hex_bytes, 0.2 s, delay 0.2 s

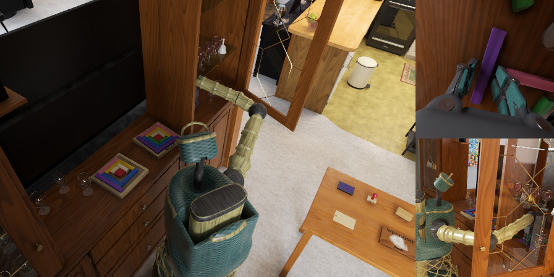R -7 1377 1733, 0 100 1, -83 0 56, 42. Base. Camera 2307, 6 70 71, 100 -8 0

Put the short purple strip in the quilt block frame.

800800800800800800D94800800800
